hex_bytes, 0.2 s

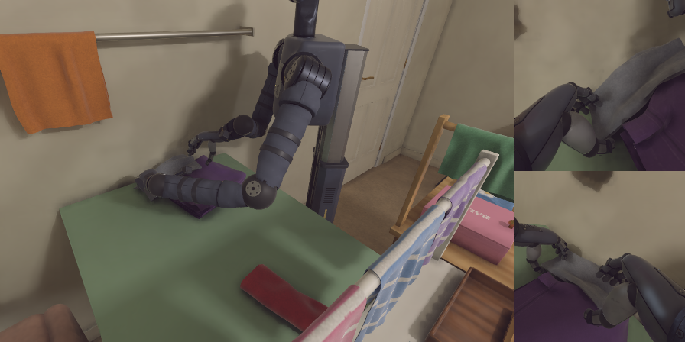R -206 499 897, -38 92 -4, -87 -34 35, 59, tips 15 10 124, 21 83 126, 4 84 125, -13 84 122, -28 86 109. L -362 595 821, -16 89 42, 63 42 -65, 59, tips 15 -10 124, 21 -84 126, 4 -84 125, -12 -84 122, -28 -87 109. Base. Camera 1441, 1 53 85, 100 -3 0

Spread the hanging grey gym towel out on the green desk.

8008008008008008006428008008008008008008008008008008008008008008007EB812892800800800632800800800800800800800800800800800800800800800800800800
